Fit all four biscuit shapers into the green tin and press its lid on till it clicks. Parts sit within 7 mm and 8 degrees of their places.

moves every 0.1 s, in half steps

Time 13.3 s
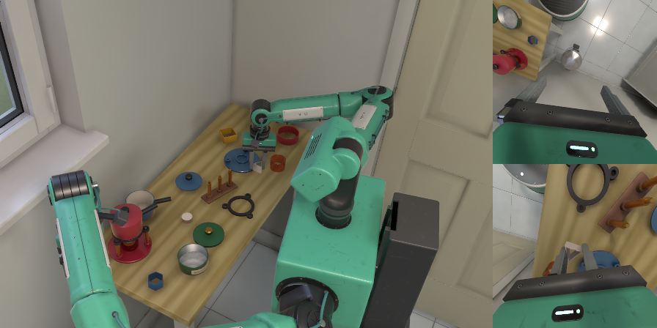C542 R522835611500599487400500502029e614764616 L423755446501600499474500404110e459714360

R499498392498494500500
R491498394498494500500
R483500395498494500500
R473498395500494500500
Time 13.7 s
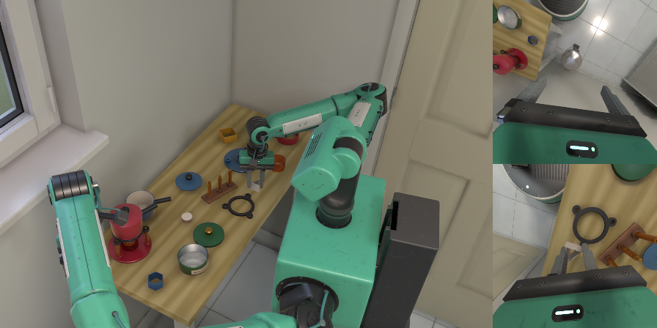C542 R519835587500599486400500497029e609763618 L423755446501600499474500404110e459714360

R468498399500494500500
R460498402498494500500
R454500402498494502500
R448500408
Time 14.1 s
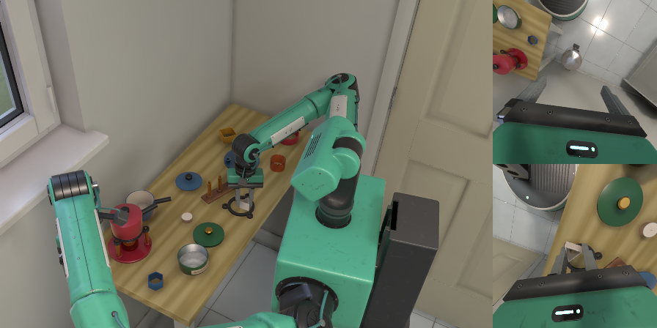C542 R509835566501599486400500493029e587760625 L422755446501600499474500404110e459714360

R442498412500496500500e354478512 Le498502502
R434498417500494500500e348478503
R430498419500494502500e351484489
R430498419498494502500e359488476
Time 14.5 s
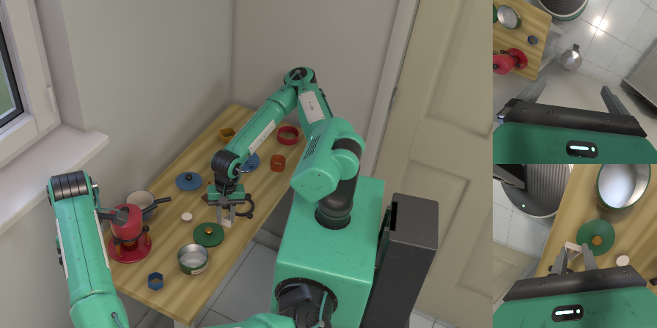C542 R495835548501599487401500489029e554756626 L422755446501600499474500404110e459715360

R428498421498494502500e364490466
R429500423498494500500e370492456
R431498425500496500500
R435498431500496502500
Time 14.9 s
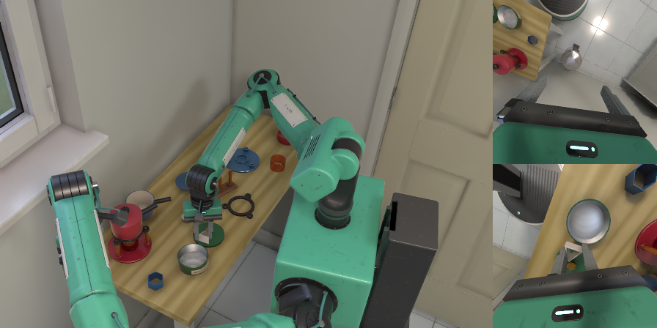C542 R478835531502599487401500485029e525754617 L422755445501600499474500404110e459714360

R445500440500496502500
R462498458
R477498473498498502500
R487498487
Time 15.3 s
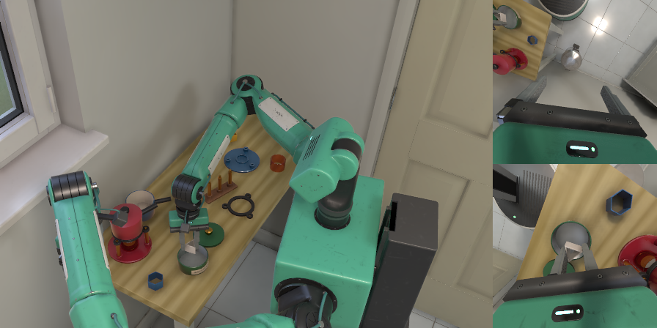C542 R470836522502599486401499483029e512755609 L422755445501600500474500404110e459714360

R494498492
hold
hold
hold
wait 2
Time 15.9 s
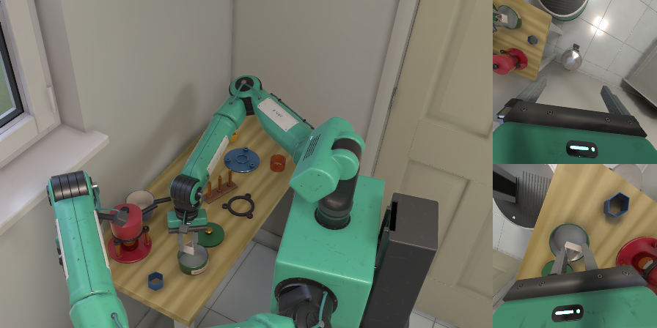C542 R470835522502599486401499483029e511755608 L422755445501600500474500404110e459714360

hold
R502500502
hold
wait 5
R506508498
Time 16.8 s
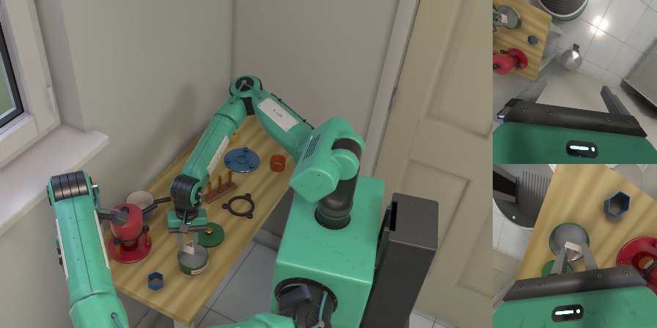C542 R470836522502599486401499483029e511755609 L422755445501600500474500404110e459714360

R510518496500500498500
R512526493
R512530495e492512494
R508530498
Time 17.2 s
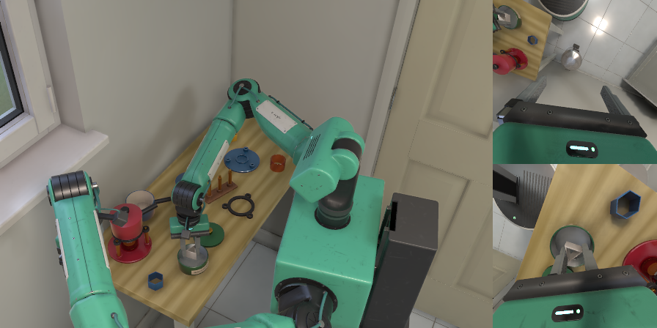C542 R472841521503599486401500483029e510757608 L422755445501600500474500404110e459714360

R504530498
R504526500
R500520500
hold
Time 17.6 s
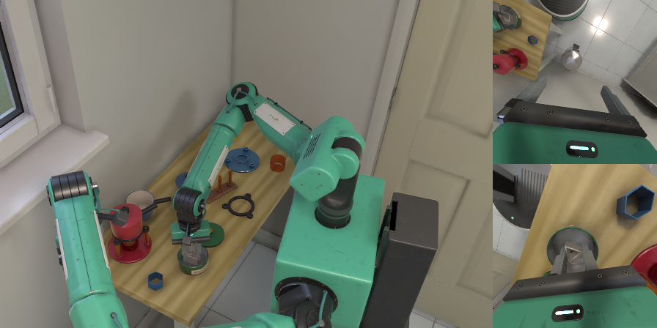C542 R472847521503599486401500483029e509761607 L422755445501600500474500404110e459714360

R502502500
hold
hold
R502500500500500500510
hold
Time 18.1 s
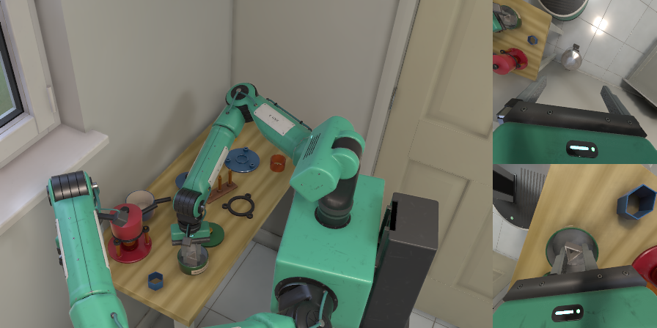C542 R472848521503599486401500483035e509761607 L422755445501600500474500404110e459714360

hold
hold
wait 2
R502490500
R502480500
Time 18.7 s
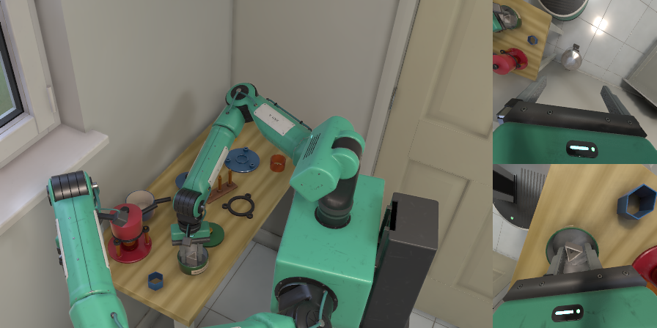C542 R472847521503599486401500483039e509761607 L422755445501600500474500404110e459714360

R502470500
R500462498
R494452492502502500500
R481450483502502500523
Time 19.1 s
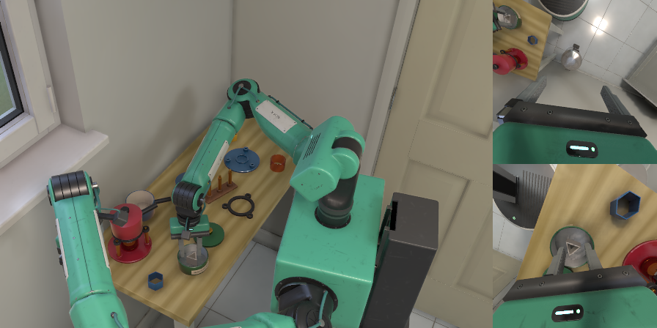C542 R471839520502599486401500484039e509757607 L422755445501600500474500404110e459714360

R458472466506504502500e450476458
R438496449510508502500
R431508441512508501500
R433510443512508501500
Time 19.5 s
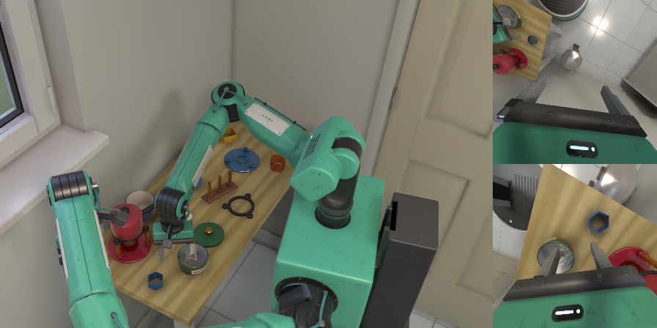C542 R459837510501600493401501488062e496754595 L422755445501600500474500404110e459714360

R446508454510506502500
R460506466506504502500
R475504479504504502500
R483502489
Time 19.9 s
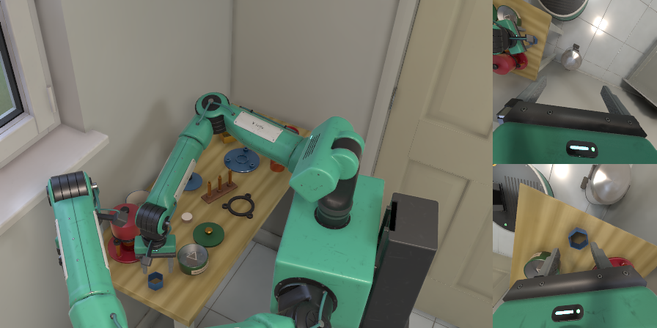C542 R449838502501600499400501492062e486755583 L422755445501600500474500404110e459714360

R492500494
R496498496500500502500
hold
hold
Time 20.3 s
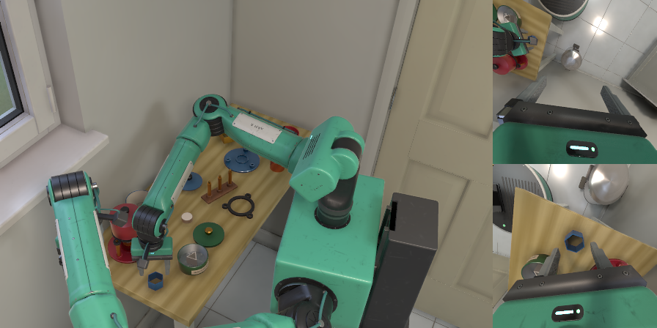C542 R447838501500600499400500492062e485755582 L422755445501600500474500404110e459714360

hold
hold
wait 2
R502510500
R504524500502500500500
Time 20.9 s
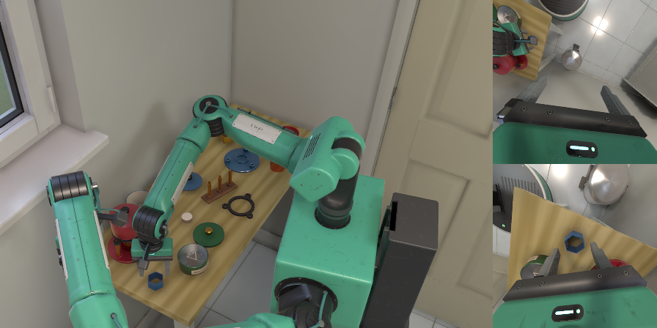C542 R447840501500600500400500492062e485755582 L422755445501600500474500404110e459714360

R504534500
R502536502
R502534502
R502526502
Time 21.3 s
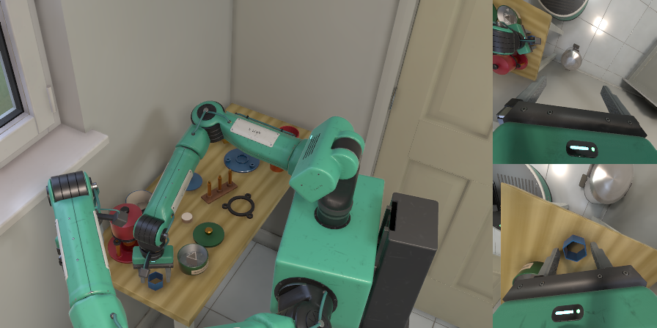C542 R447848501500600500400500492062e484760580 L422755445501600500474500404110e459714360

R502512500
R502502500
hold
R502498500500500500476
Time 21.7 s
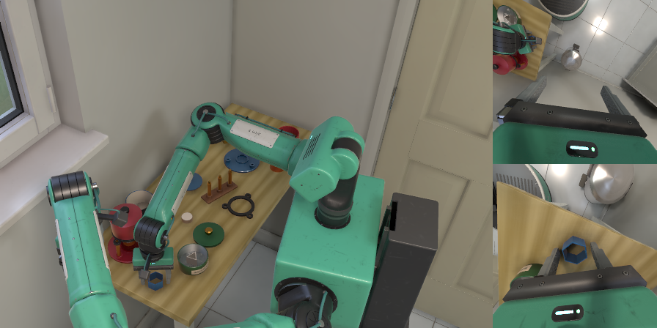C542 R447849501500600500400500492060e484761580 L422755445501600500474500404110e459714360

hold
hold
hold
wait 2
R502484502
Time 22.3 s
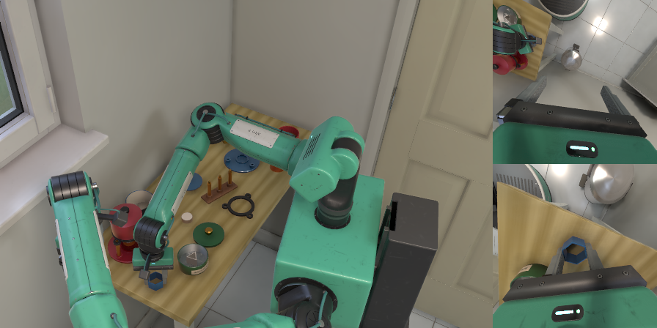C542 R447849501500600500400500492042e484761580 L422755445501600500474500404110e459714360

R504466502e502478506
R510446508e509464514
R519436515500504500500
R537450528500516500500
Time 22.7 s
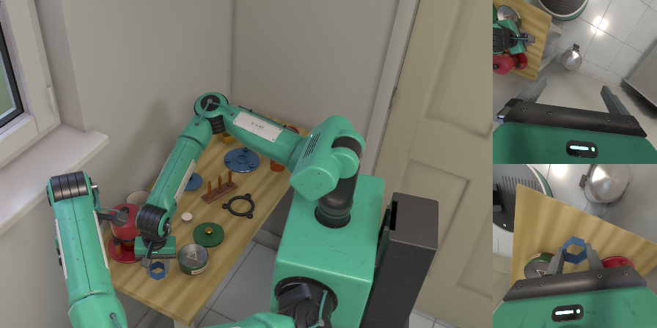C542 R450837503500600500400500495042e486754583 L422755445501600500474500404110e459713360

R556474544500528500500
R568492553500534500500
R575500557500536500500
R570502553500532500500
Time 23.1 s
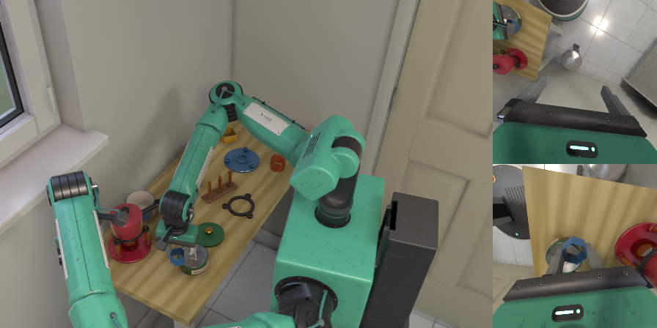C542 R465836515500600500402500521042e496752596 L422755445501600500474500404110e459714360

R558500543500526500500e546498544
R539500530500518500500e531496527
R525500517500510498500
R514498509500506500500
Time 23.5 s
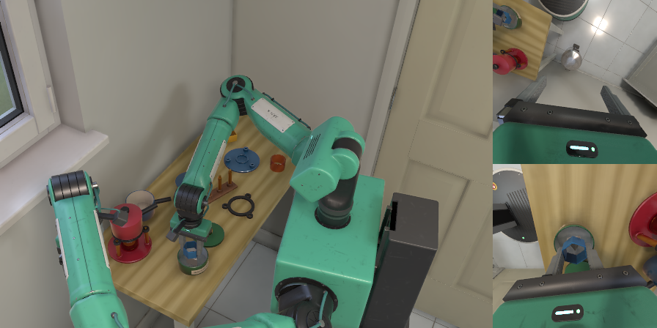C542 R473836521500600500405500533042e504751603 L422755445501600500474500404110e459714360

R510500506500504500500 L502500500
hold
hold
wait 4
R502504502
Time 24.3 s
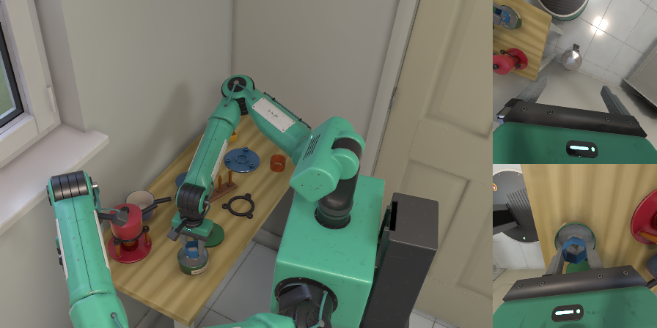C542 R473836521500600500406500534042e505752604 L422755445501600500474500404110e459714360

R502512504
R502514502
R502514500
R502514500
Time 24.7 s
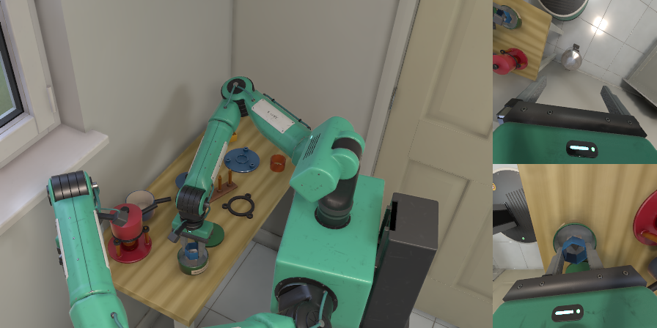C542 R473839522500600500406500534042e505753604 L422755445501600500474500404110e459714360

R502516500
R502518500
R502522500
R502524500
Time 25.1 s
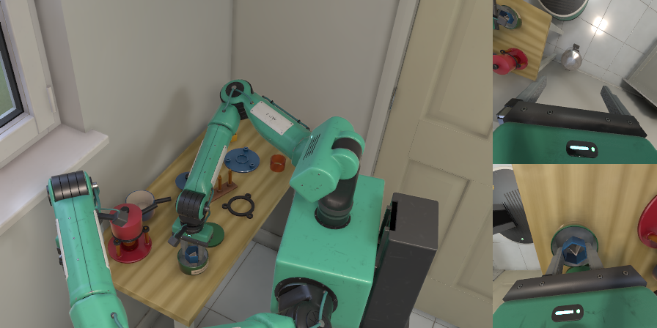C542 R473844522500600500406500534042e505756604 L422755445501600500474500404110e459714360

R502522500
R502518500
R502512500
R502506500
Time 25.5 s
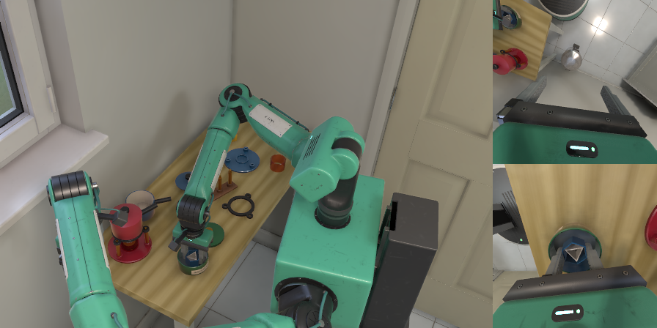C542 R473848522500600500406500534042e504759603 L422755445501600500474500404110e459714360

hold
R502500500500500500500
hold
R502500500500500500510
hold
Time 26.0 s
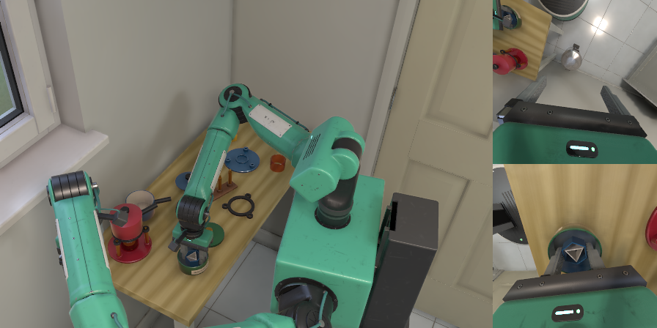C542 R473848522500600500406500534052e504759603 L422755445501600500474500404110e459714360

hold
hold
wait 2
R500488500
R500480500e500484500
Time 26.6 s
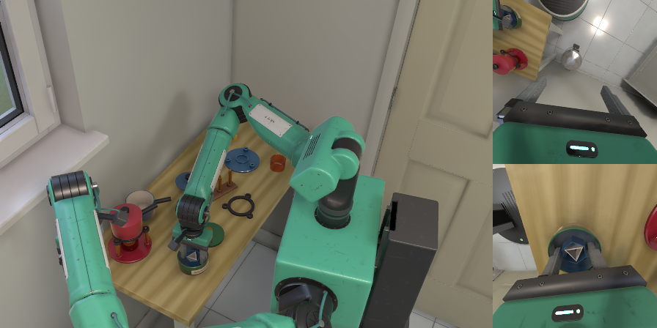C542 R473847522500600500406500534052e504759603 L422755445501600500474500404110e459714360

R502470500e502478502
R504458500e504474502
R502440500
R502428502
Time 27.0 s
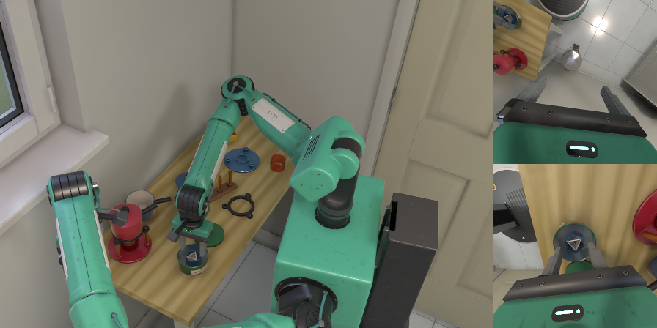C542 R473836522500600500406500534052e505752604 L422755445501600500474500404110e459714360

R507420514
R513416529
R524428553500494500500
R531446577500486500522e588476550
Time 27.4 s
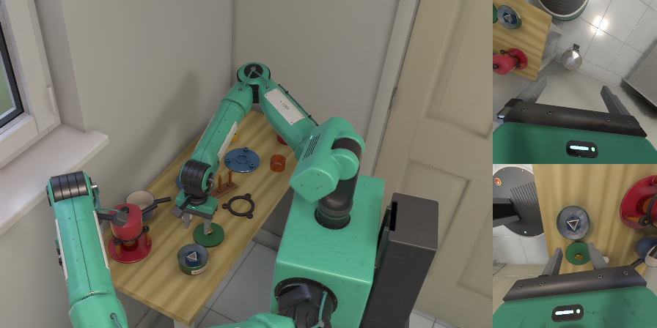C542 R477820531500600500405500530055e516744610 L422755445501600500474500404110e459714360

R538468590500484500500
R540486596500484500500
R542498600500486498500
R540500598502486498500
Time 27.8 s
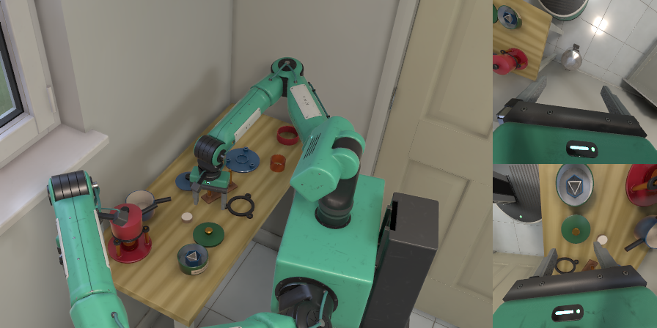C542 R485817553500600499402500519074e541746622 L422755446501600500474500404110e459714360

R540500598502486500500e615520527
R538500598502486500500
R534502599502484500500
R532506601500484500500
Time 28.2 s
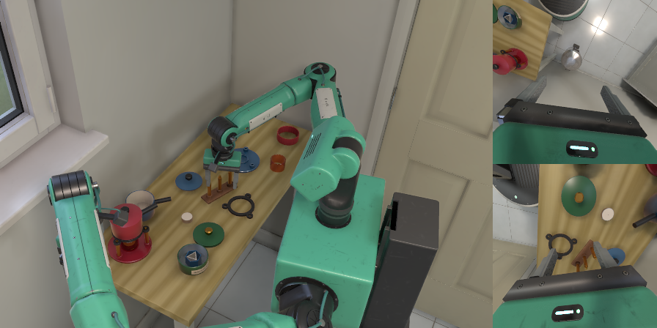C542 R493818575500600499400500507074e568752626 L423755446501600500474500404110e459714360

R528508601500486500500
R524508601502486500500
R523510603502484500500
R518512601502484500500
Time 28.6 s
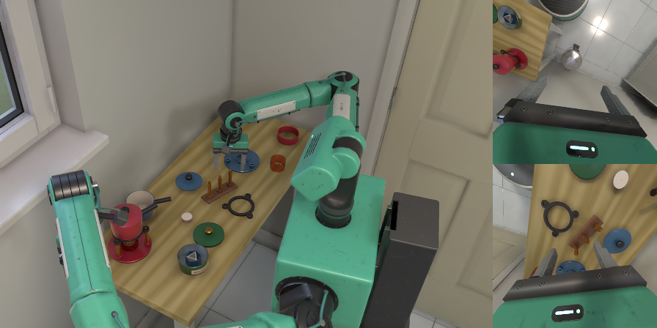C542 R498820598500600499400500496074e587758625 L422755446501600500474500404110e459714360

R514516601502486500500
R509518602502486500500
R505520602502484500500
R503522602502484500500
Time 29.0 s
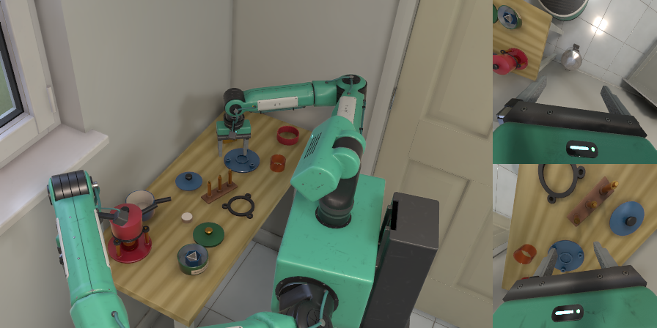C542 R500825621500600499401500484074e593760624 L422755446501600499474500404110e459714360

R500522600502486500500
R496524600502486500500
R492524598502484500500
R492524598500484500500
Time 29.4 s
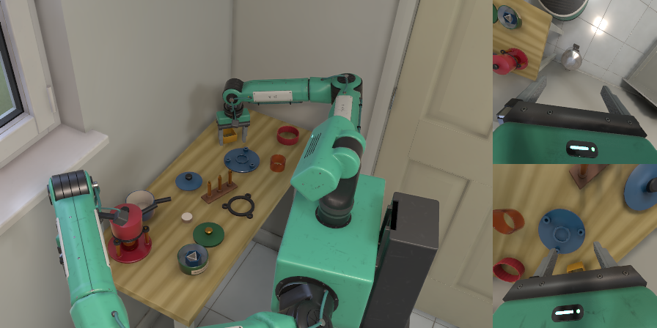C542 R499831644500600499404500473074e590759624 L422755446501600499474500404110e459714360

R492526600500486500500
R492524596502486502500e450490508 Le498500504
R492522588502486502500
R493516578502488500500
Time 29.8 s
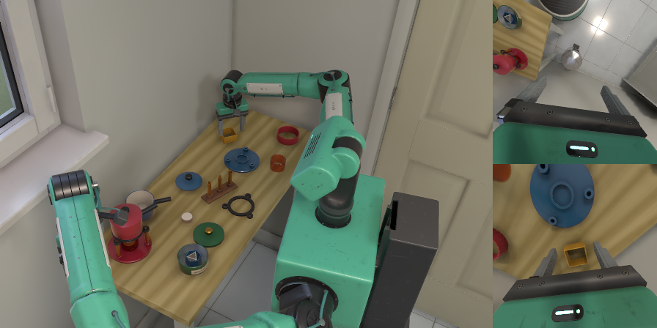C542 R498837665500600499407499463074e581758626 L422755446501600499474500404110e459714360

R496514554502492500500
R496506534
R497502518502498500500
R500500510502496500500
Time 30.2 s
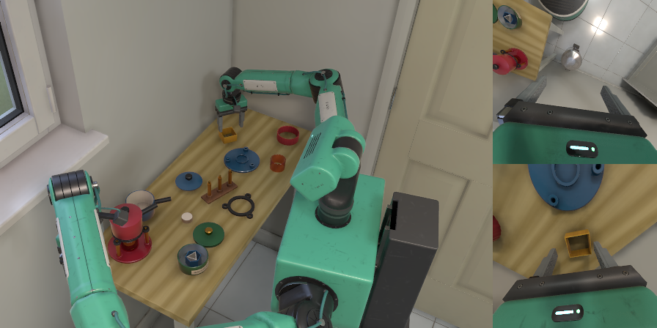C542 R497839673500600499408500460074e574757627 L423755446501600499474500404110e459714360

R500498502
hold
hold
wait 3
R500496496
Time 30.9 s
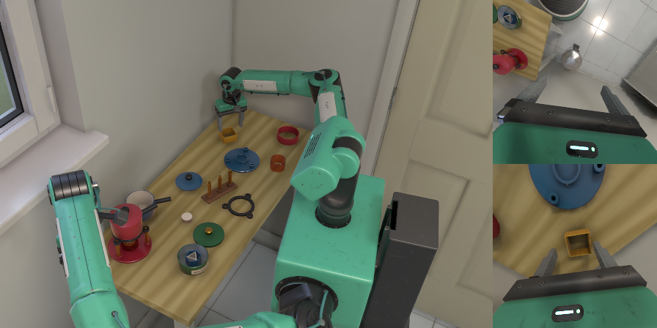C542 R497839673500600500409500459074e574757627 L422755446501600499474500404110e459714360

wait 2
R502496496
hold
R502496498
hold
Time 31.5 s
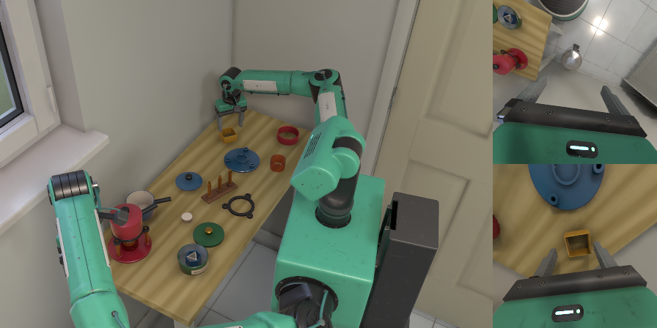C542 R497839673500600500409500459074e574757627 L422755446501600499474500404110e459714360

hold
hold
R496506500
R490518500
R490528500
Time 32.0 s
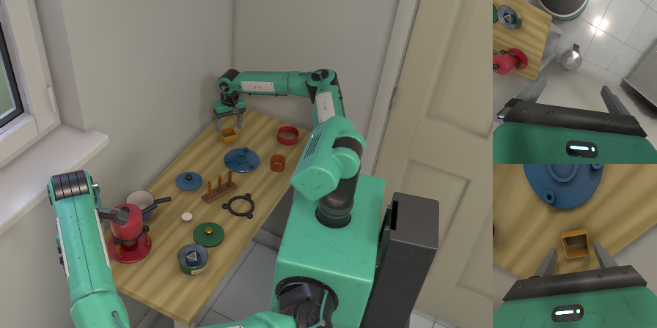C542 R495842673500600499409500459074e572758627 L423755446501600499474500404110e459714360

R494532500
R498532498
R502524498
R502510498
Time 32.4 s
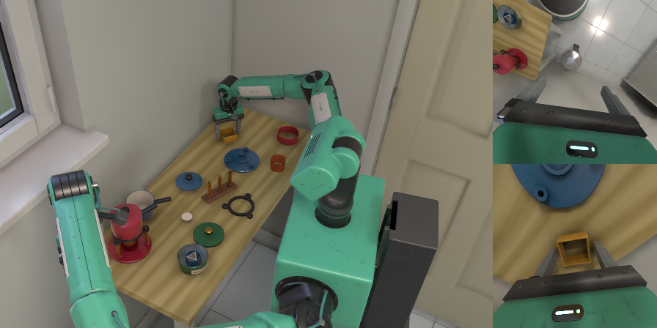C542 R495849674500600499409500459074e568759627 L422755446501600499474500404110e459714360

hold
hold
R502498498502502500477
hold
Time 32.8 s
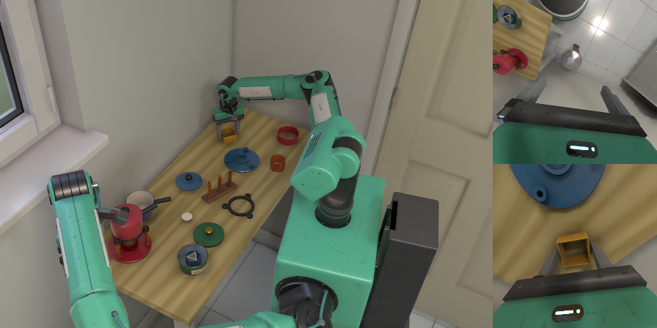C542 R495849674500600500408500460054e568759627 L422755446501600499474500404110e459714360

R502496498500500502500
hold
R502496498500500500500
R502496498500500500496
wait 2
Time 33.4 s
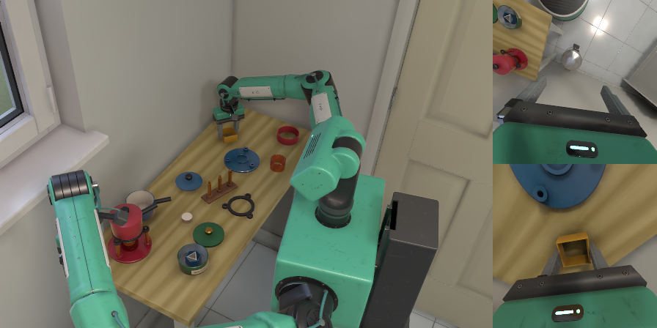C542 R495849674499600500408499460053e569759627 L422755446501600499474500404110e459714360

R500482498
R500462498
R502434496
R502414496e514482499
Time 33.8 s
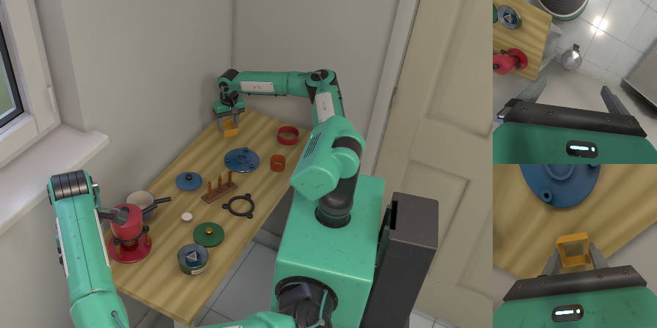C542 R495839673499600500408499460053e572758627 L422755446501600499474500404110e459714360

R498404492
R495404482
R486414461500498498500
R477424439500494498500
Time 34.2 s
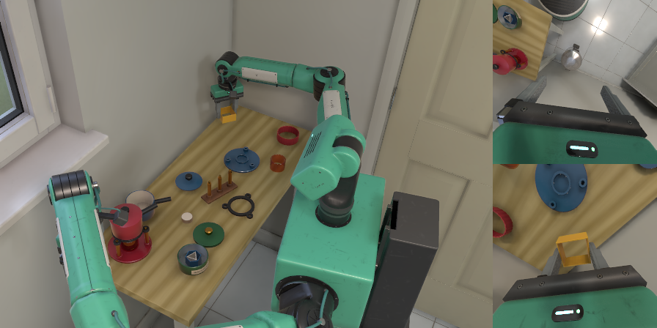C542 R492819668500600500409500458053e576755626 L423755446501600499474500404110e459714360

R470448419500490500500
R464472406498488500500
R461486398498488500500
R459496396500490500500e478488499
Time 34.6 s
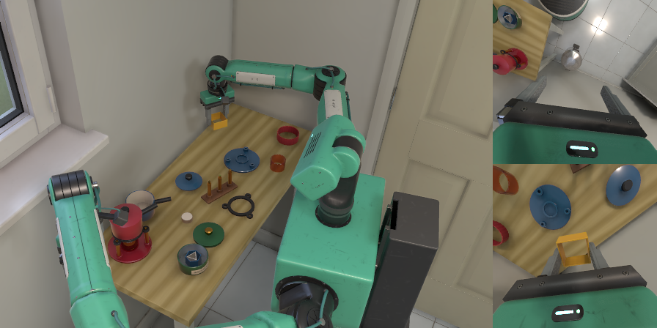C542 R484814647500600500413500451053e576754626 L422755446501600499474500404110e459713360

R459498396500490500500e470488501
R461496396498488500500e468486499
R465500393498488500500
R467500393500490502500
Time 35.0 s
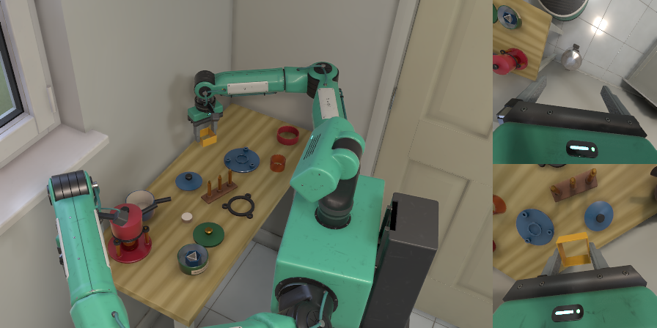C542 R475814624500600500417500444053e570751626 L422755446501600499474500404110e459714360

R471504393500490502500
R475508393498488500500
R479510391498488500500
R481510391500490500500e446486494
